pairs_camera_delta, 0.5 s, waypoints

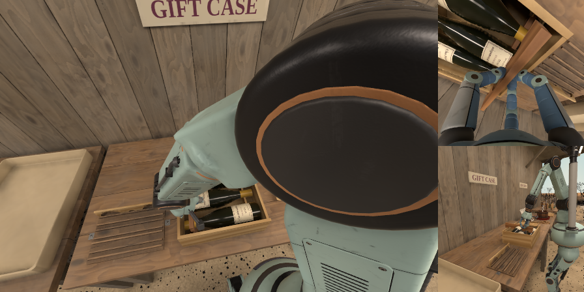R -110 206 602, -1 43 90, -99 15 -8, 6, tips 0 -17 147, 4 5 145, -6 6 145. Base. Camera 1563, 0 -66 -75

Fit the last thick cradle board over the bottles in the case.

position x=+0 y=+18 z=+15 rotation rx=+0.1 ry=+0.0 rz=+0.0 grip=+16 thumb thumb_x=+0 thumb_y=+26 thumb_z=-15 index index_x=-26 index_y=-18 index_z=-23 middle middle_x=+26 middle_y=-16 middle_z=-22 | base forward=+0 left=+0 turn_left=+0.0
